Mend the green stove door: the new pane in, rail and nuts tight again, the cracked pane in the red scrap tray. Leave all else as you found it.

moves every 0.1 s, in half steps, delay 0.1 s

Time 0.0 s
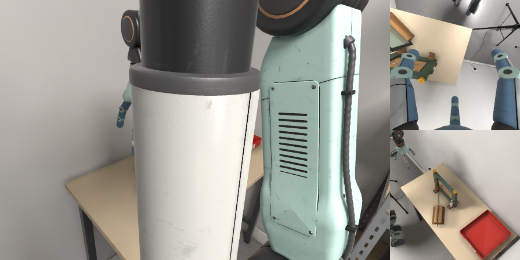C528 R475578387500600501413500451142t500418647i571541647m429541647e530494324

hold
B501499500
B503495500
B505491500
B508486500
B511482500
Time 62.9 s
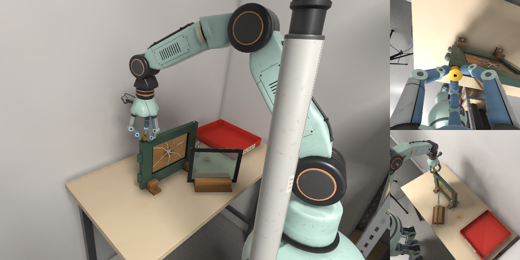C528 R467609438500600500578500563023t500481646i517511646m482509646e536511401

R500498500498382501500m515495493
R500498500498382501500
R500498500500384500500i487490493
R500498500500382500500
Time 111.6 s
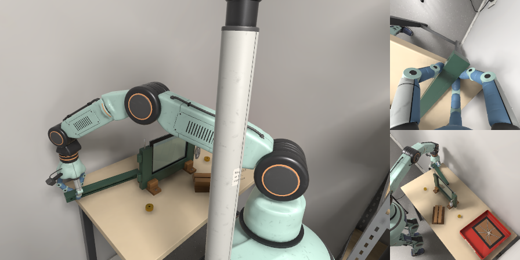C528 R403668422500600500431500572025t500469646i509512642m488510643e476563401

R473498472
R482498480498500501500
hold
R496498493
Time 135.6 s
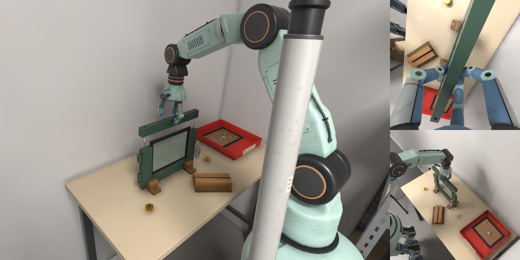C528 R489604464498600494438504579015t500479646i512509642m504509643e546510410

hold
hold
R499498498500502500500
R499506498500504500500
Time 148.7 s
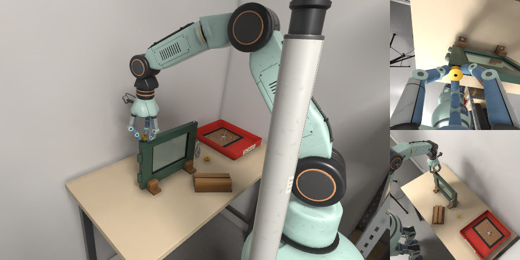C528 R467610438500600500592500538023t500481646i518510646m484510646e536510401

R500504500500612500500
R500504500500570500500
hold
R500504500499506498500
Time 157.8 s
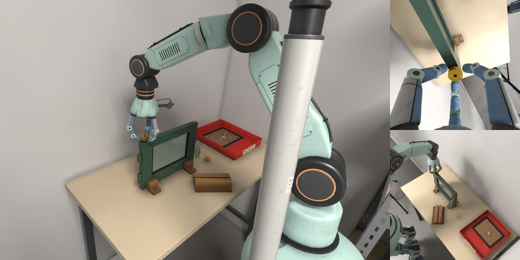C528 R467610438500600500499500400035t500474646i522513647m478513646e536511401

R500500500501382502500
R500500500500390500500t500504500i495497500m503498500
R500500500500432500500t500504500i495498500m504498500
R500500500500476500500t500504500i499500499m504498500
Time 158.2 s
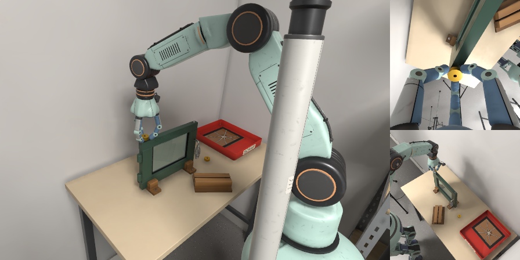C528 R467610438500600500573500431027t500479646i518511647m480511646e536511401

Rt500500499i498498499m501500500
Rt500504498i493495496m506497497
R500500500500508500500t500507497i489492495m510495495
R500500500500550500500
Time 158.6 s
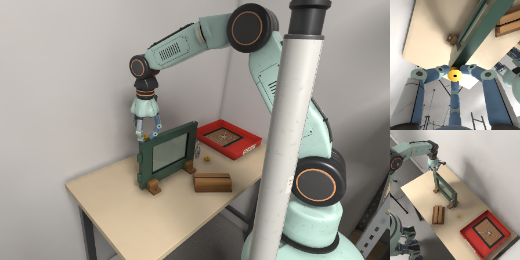C528 R467610438500600500575500434025t500480646i517510647m481511646e536511401

R500500500500594500500i490494495m509495496
R500500500500614500500i489494495
R500500500500618500500t500508497i487494494m510493495
R500500500500618500500t500509496i486493493m511493494
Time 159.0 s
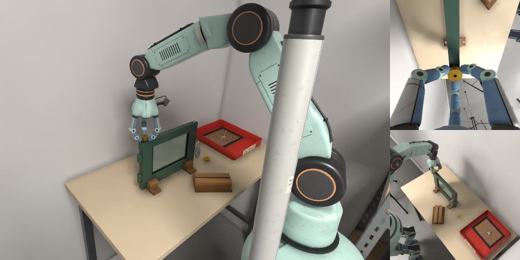C528 R467610438500600500516500401024t500480646i517509647m482511646e536511401

R500500500499618498500i485493493m512492494
R500500500499618498500
R500500500502618499500
R500500500502618499500
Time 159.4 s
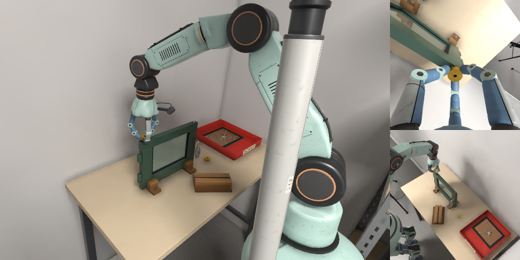C528 R467610438500600500432500427024t500481646i517510646m482510646e536511401

R500500500500618500500
R500500500500620500500
R500500500500618500500
R500500500500618500500
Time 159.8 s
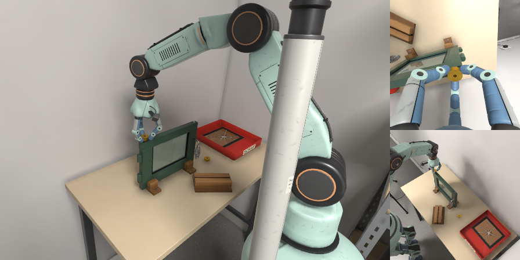C528 R467610438500600500400500507024t500481646i517510646m482510646e536511401

R501500502500618500500
R501500502500618500500
R500500500500618500500
R500500500500618500500
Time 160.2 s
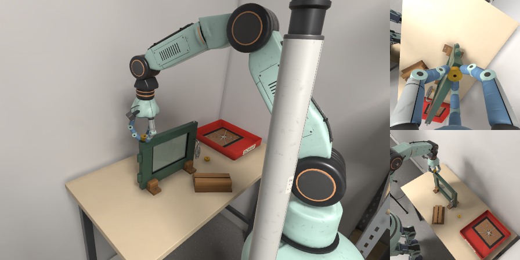C528 R467610438500600500443500582023t500480646i517510646m482510646e536511401

R500500500500620500500
R500498500500618500500
R500500500499616498500
R500500500499618498500
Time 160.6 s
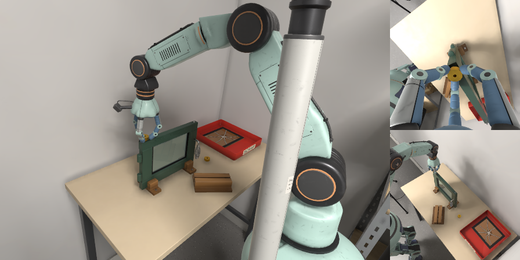C528 R467610438500600500529500596024t500480646i517510646m482510646e536511401

R500500500502618499500
R500500500502618499500
R500500500500616500500t500507497i489494495m509495496
R500500500500618500500t500502499i496498499m503498499
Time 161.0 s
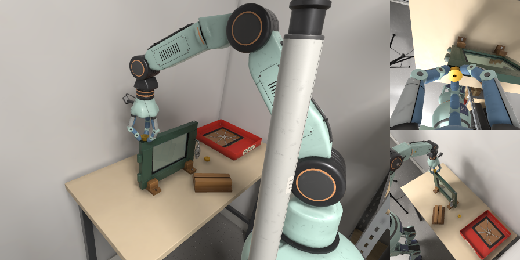C528 R467610438500600500593500537024t500480646i516510646m482510646e536511401

R500500500500602500500t500499500i501500500m499500500
R500500500500518500500t500497500i503502500m497501500
R500500500500430500500t500495500i504503500m496502500
R500500500500390500500t500493500i507504499m494504500
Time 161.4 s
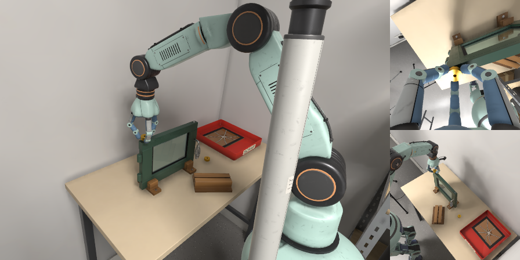C528 R467610438500600500600500500029t500478646i519511647m480511646e536511401

R500500500500382500500t500495500m497503500
R500500500500382500500i503502500
R500500500500382500500
R500500500500384500500
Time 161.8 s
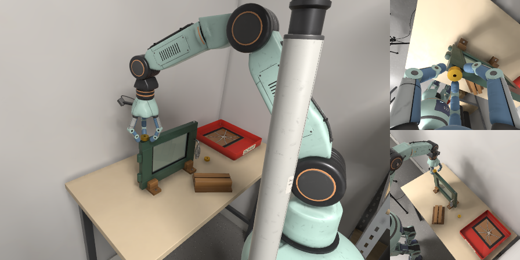C528 R467610438500600500562500578040t500472646i524514646m476514646e536511401

R500500500498384501500
R500500500498382501500
R500500500500382500500
R500500500500382500500
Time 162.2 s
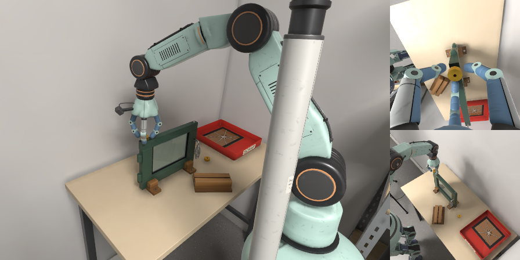C528 R467610438500600500478500598040t500472646i524514647m476514646e536511401

R500500500500384500500t500502500i498498500m502499500
R500500500500382500500i496497499m504498499
R500500500498382501500i498499500m502499500
R500500500498382501500t500502500i496498499m504497499
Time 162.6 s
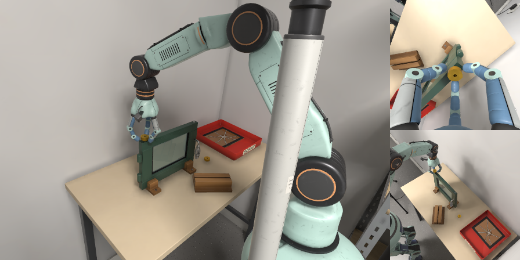C528 R467610438500600500410500543035t500474646i522513646m478513646e536511401

R500500500500384500500t500499500i500501500m499500500
R500500500500384500500t500503499i495497498m504497498
R500500500500382500500t500500501i502501501m498501501
R500500500500382500500t500500501i502501501
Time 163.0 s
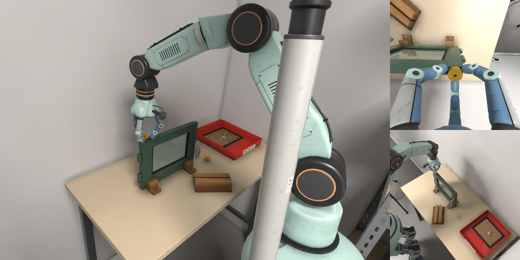C528 R467610438500600500410500457030t500475646i519511645m480511645e536511401

R500500500500382500500
R500500500500384500500
R500500500498382501500
R500500500498382501500
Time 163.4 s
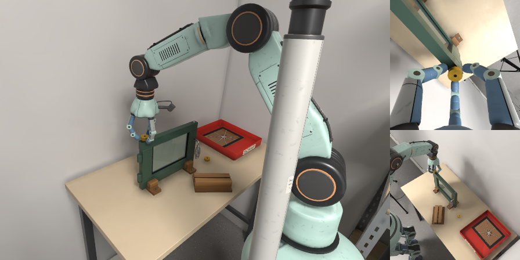C528 R467610438500600500477500403035t500474647i522513647m478513647e535511401

R500500500501382502500t500505500i496497500m504498500
R500500500501382502500
R500500500500390500500t500505500i495497500m504498500
R500500500500436500500t500505500i495497500m504497500
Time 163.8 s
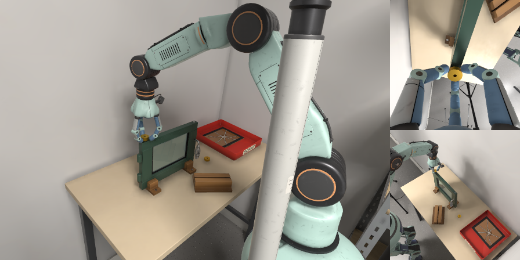C528 R467610438500600500561500421028t500478647i519511647m481511647e536511401

R500500500500490500500t500503498i496498498m504498498
R500500500500550500500t500507496i492494495m509495495
R500500500500596500500t500510494i487491492m514492492
R500500500500614500500
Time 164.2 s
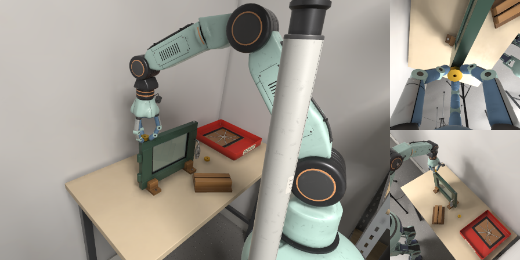C528 R467610438500600500553500415024t500480646i518510646m483511646e536511401

R500498500500616500500t500510496i487493493m511492494
R501498502500618500500
R501498502500616500500
R500498500502618499500
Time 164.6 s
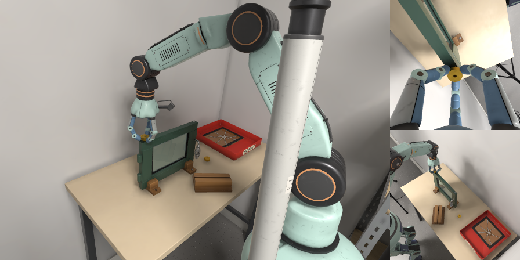C528 R467610438500600500468500405023t500481646i517510646m483511646e536511401

R500498500499618498500
R500498500500618500500
R501498502500618500500
R500498500500616500500
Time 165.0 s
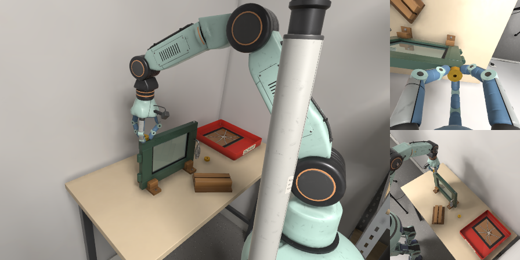C528 R467610438500600500406500465023t500480646i517510646m483511646e536511401

R500498500500616500500m511491494
R500498500500618500500
R500498500500618500500
R500498500499618498500
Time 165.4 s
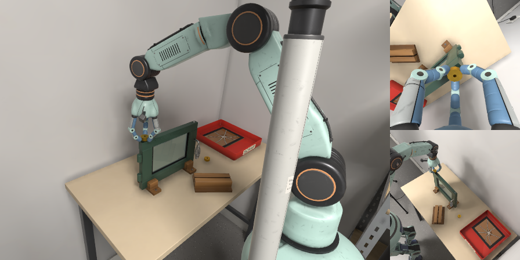C528 R467610438500600500414500551023t500480646i517510646m483511646e536511401

R500498500500618500500
R500498500500618500500
R500498500500618500500
R500498500500618500500
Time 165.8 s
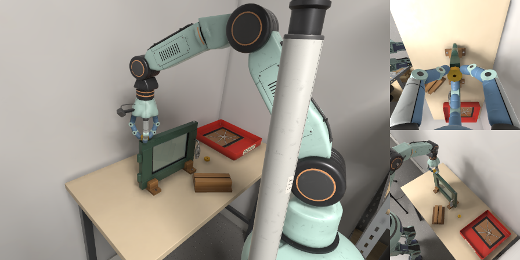C528 R467610438500600500486500599023t500480646i517510646m483510646e535511401

R500498500502616499500
R500498500502616499500
R500498500500616500500i488493494m510491494
R500498500500618500500
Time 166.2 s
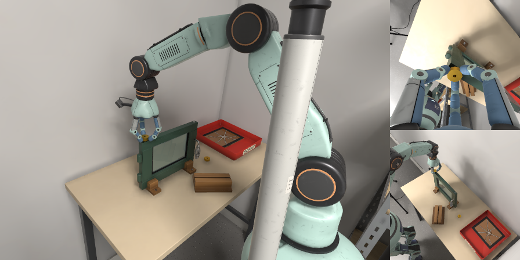C528 R467610438500600500568500573023t500480646i517510646m483510646e535511401

R500498500500616500500t500508497i491494496m508493496
R500498500500618500500t500503499i497498499m503498499
R500498500500608500500t500499500i501500500m499501500
R500500500502568499500t500497500i503502500m498502500
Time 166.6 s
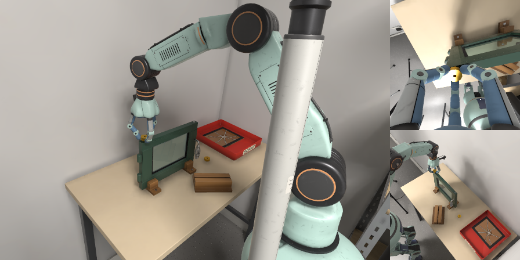C528 R467610438500600500600500494025t500480646i517510646m482511646e536511401

Rt500495500i504502500m496502500
R500500500500504500500t500493500i506503500m494502500
Rt500495500m496501500
R500500500i503502500
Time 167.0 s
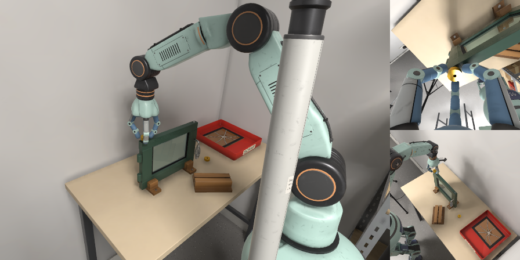C528 R467610438500600500597500474036t500473646i522512646m477513646e536511401

R500500500500492500500
R500500500500450500500
R500500500500406500500
R500500500500386500500
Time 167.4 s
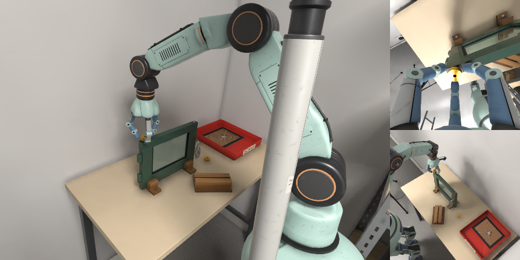C528 R467610438500600500600500500039t500472646i524514646m476514646e536511401

R500500500500382500500
R500500500500382500500
R500500500500384500500
R500500500498384501500
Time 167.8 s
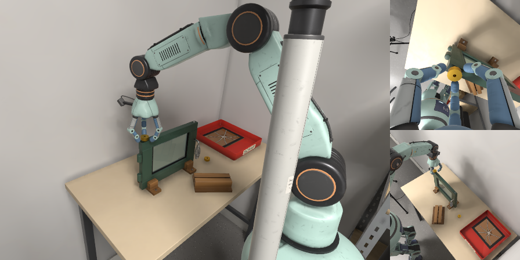C528 R467610438500600500562500578039t500472646i524514646m476514646e536511401

R500500500498382501500
R500500500500384500500
R500500500500382500500
R500500500500382500500
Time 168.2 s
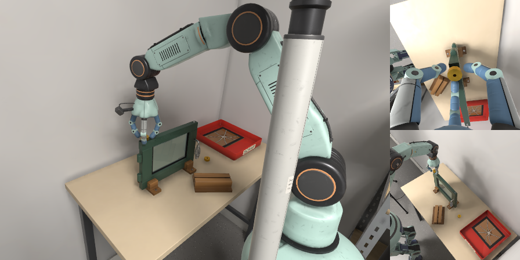C528 R467610438500600500479500598039t500472646i524514646m476514646e536511401

R500500500500382500500
R500500500500384500500t500503499i496497499m505498499
R500500500500382500500t500502500i498499500m502499500
R500500500500382500500t500503499i496497498m505497498
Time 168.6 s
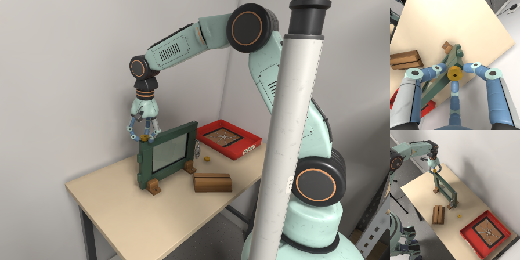C528 R467610438500600500410500544036t500473646i523513646m478513646e536511401

R500500500498382501500t500499500i501501500m499500500
R500500500498382501500t500503499i495498498m505497498
R500500500500384500500t500507498i491495497m509495497
R500500500500384500500t500510497i488493495m512493495
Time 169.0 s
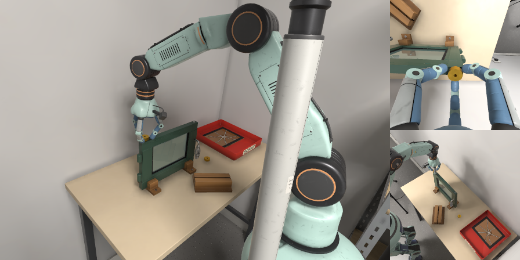C528 R467610438500600500410500457030t500475645i520512645m481511645e536511401

R500500500500382500500t500497502i504502502m496503502
R502500499500384500500i506503503m495505503
R502500499500382500500t500494503i506503503m494506503
R500500500501382502500t500498501i503501501m497503501
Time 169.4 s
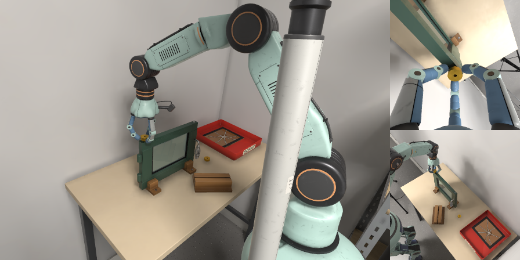C528 R467610438500600500477500403033t500475647i521513646m479512647e535511401

R498500501501384502500t500506500i496497500m505497500
R500500500500382500500i495497499m506496499
R500500500500390500500t500507499i495497499m506496499
R500500500500436500500t500502500i495497500m505497500
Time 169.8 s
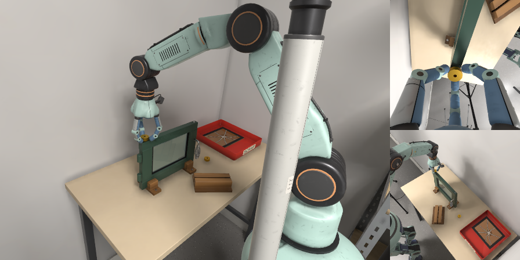C528 R467610438500600500561500421027t500479647i519511647m481511647e536511401

R500500500500492500500t500504498i497498498m504498498
R502500499500552500500t500508496i492495496m510496495
R500500500500596500500t500512494i487493493m515493492
R500500500500614500500t500512495
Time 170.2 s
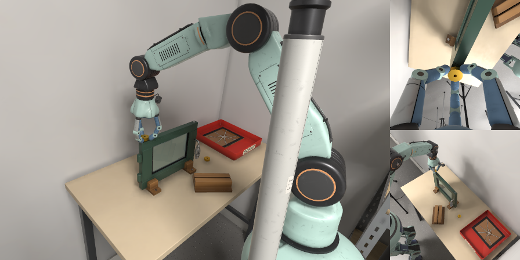C528 R467610438500600500553500415024t500480647i518509646m483510646e536511401

R502500499500616500500
R502498499500618500500i486494493
R502498499500618500500
R500500500500616500500
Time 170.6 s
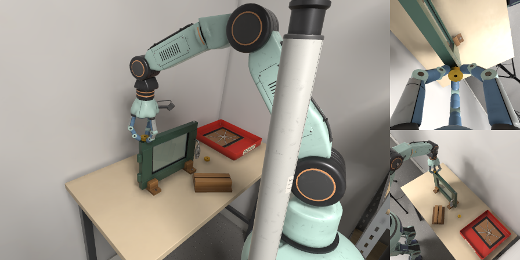C528 R467611438500600500468500405023t500481646i518509646m483510646e536511401

R499500498499616498500
R499498498499618498500
R499500498500618500500
R499500498500618500500
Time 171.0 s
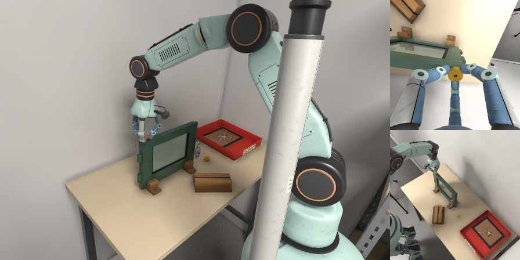C528 R467611438500600500406500465023t500481646i518509646m483510646e535511401

R498498501500618500500
R498498501500616500500
R498500501500616500500
R498500501502618499500i486495494m512492494
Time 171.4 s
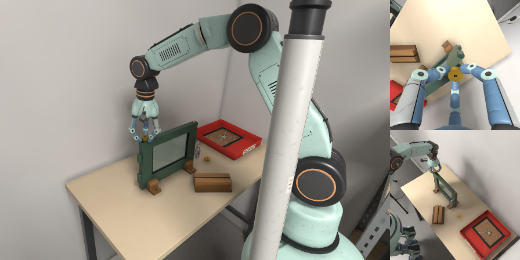C528 R467611438500600500414500551023t500481647i518509646m483510646e535511401

R498498501502616499500
R498498501500616500500
R499500503500618500500
R499500503500618500500i486498494m512490493
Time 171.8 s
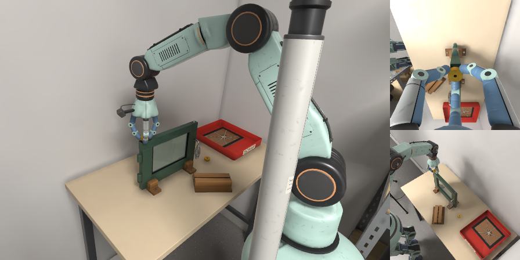C528 R467611438500600500486500599023t500481646i518508646m483511646e535511401

R501500502502616499500
R501500502502618499500
R501500502500618500500i485500494m511489493
R501500502500618500500
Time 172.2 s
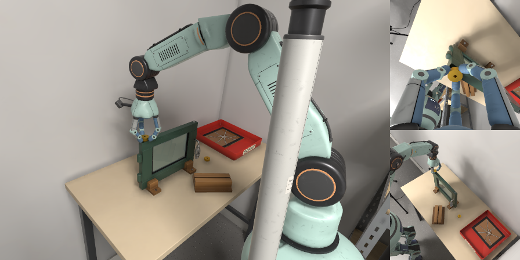C528 R467611438500600500568500574023t500481646i518506645m484512646e535511401

R501500502502618499500i484502494m510486493
R502498499502618499500i483504495m509484493
R502498499500610500500i483507495m507481493
R502500499500568500500
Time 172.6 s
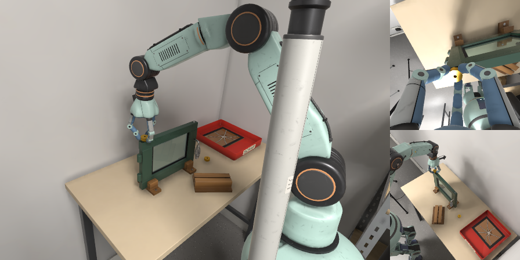C528 R467611439500600500600500494023t500480647i516508645m487516646e535511401

R498500497500524500500i489501496m505478493
Ri494496497
Ri498493498m503479494
Rt500510496i498495498m504487495
Rt500503499i499499500m501495499
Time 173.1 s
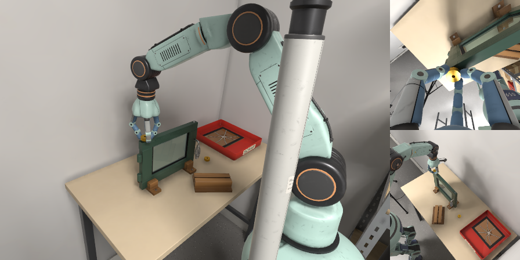C528 R468611439500600500597500475022t500479647i510513644m489516645e536511401

Rt500499500i500501500m499501500
Rt500497500i502502500m496501500
R496500497500500500500t500495500i504502500m494501500
Rt500494500i509501501m491501501
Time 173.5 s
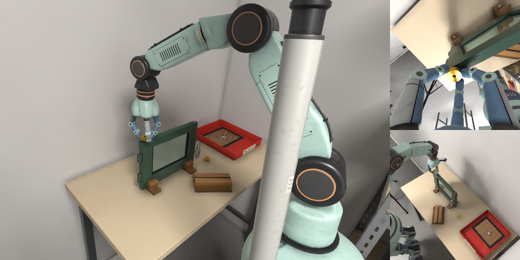C528 R467611438500600500597500474027t500477647i512516645m488519645e536511401

Rt500496500i510501502m489497501
Ri509498502m492496501
R500500500500492500500t500502499i503497501m497495500
R500498500500452500500
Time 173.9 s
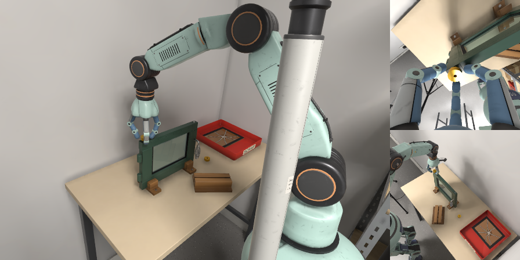C528 R467611438500600500597500475039t500472647i522515647m477515647e535511401

R500498500500408500500t500502500i499498500m501498500
R500498500500390500500
R500500500500394500500t500504500i496497500m504497500
R500500500500434500500t500505500
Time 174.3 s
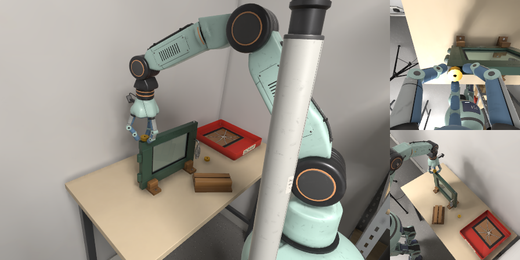C528 R467610438500600500592500540035t500475647i522513647m478513646e535511401

R500500500500476500500t500505500i496497500m504497500
Rt500505500i496497500m504498500
Rt500501500i496498500m504498500
Rt500506497i492496496m507496496
